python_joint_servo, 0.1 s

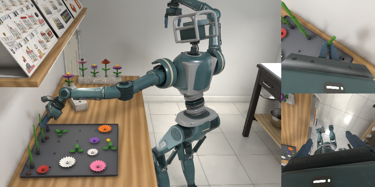R joints 160 15 -131 66 -26 109 -143, 395 -132 485, 0 0 -100, 0 -100 0, 110. L joints 91 110 -97 57 -113 50 39, 149 915 116, 9 66 -75, 99 -14 0, 8. Torso joints 384. Base. Camera -1088 1168 899, 73 -51 -45, -56 -83 4
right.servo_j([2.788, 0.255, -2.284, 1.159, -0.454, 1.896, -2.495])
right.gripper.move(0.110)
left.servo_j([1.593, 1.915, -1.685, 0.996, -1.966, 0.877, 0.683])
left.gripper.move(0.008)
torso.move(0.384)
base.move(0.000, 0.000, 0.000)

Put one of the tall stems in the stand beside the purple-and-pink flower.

left.servo_j([1.592, 1.915, -1.680, 0.997, -1.967, 0.880, 0.682])
left.gripper.move(0.000)
